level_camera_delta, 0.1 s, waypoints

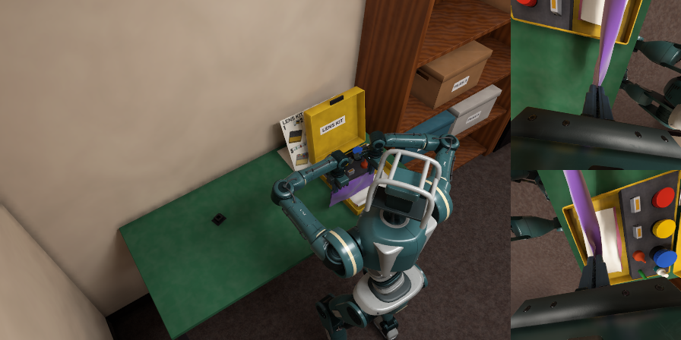R 429 1564 1268, 0 100 0, -48 0 88, 3. L 254 1566 1169, -1 100 -1, 49 0 -87, 2. Base. Camera 1764, -5 77 64, 100 7 0

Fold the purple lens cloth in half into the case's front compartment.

R499500500500500499501 L500500500500500501498 B500459500
